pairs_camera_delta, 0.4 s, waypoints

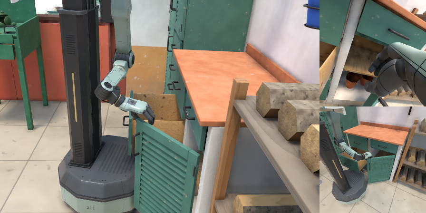R -70 76 1465, 31 77 55, 93 -13 -34, 28, tips 20 33 149, 27 79 150, 5 80 150, -16 81 145. Camera 1364, 6 -89 -44

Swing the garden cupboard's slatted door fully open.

position x=-56 y=+25 z=-67 rotation rx=-4.0 ry=-0.4 rz=+4.4 grip=-1 thumb thumb_x=-1 thumb_y=+1 thumb_z=+0 index index_x=+0 index_y=+0 index_z=+0 middle middle_x=+0 middle_y=+0 middle_z=+0 ring ring_x=+0 ring_y=+0 ring_z=+0
